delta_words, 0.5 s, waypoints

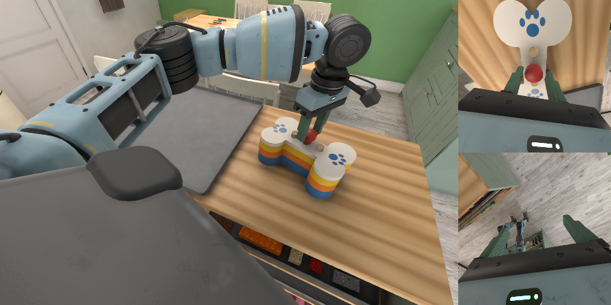R 454 233 -140, 0 100 1, 70 0 -72, 110. L 198 336 395, 0 100 0, -86 0 -51, 45. Base. Head 46 46. Camera 464, 0 72 70, 100 0 0

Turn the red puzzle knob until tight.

R right 0 L right 0 ccw 63
